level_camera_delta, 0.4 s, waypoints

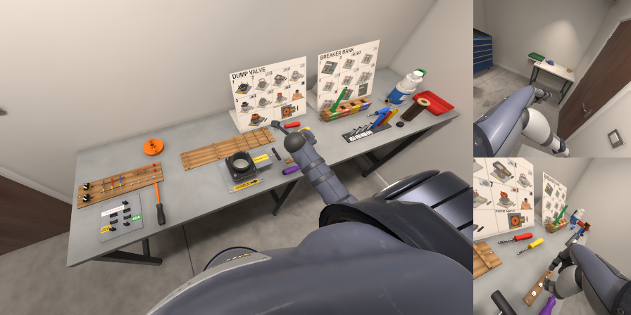R 266 634 476, 4 98 21, 74 -17 65, 9, tips 16 30 124, 16 64 125, 6 43 74, -10 40 66, -22 39 59. L -506 152 99, -65 54 53, 63 0 78, 96, tips 15 12 123, 21 -106 124, 4 -106 125, -13 -107 122, -28 -104 102. Base. Head -22 57. Camera 1615, 0 84 54, 100 0 0

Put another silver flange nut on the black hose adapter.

R527555502481540505499t500500500i500500500m500500500r500500499l501499500 L500500501 E501499
